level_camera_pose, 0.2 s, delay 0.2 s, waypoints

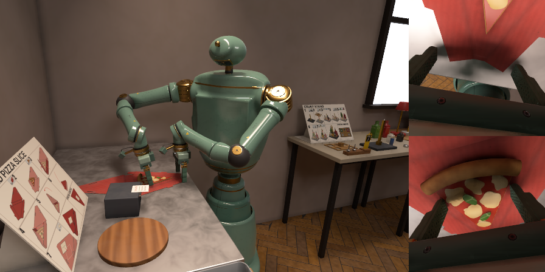R -229 489 1014, 20 98 6, -32 0 95, 93. L -92 487 1058, 3 100 1, -33 0 94, 110. Base. Camera 506, 1 27 96, 100 -3 0
R443622503520598506468500595093 L477622514503600501467500594110 B500500500

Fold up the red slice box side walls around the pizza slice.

R443624503520598506467501594093 L477624515503600501467500594110
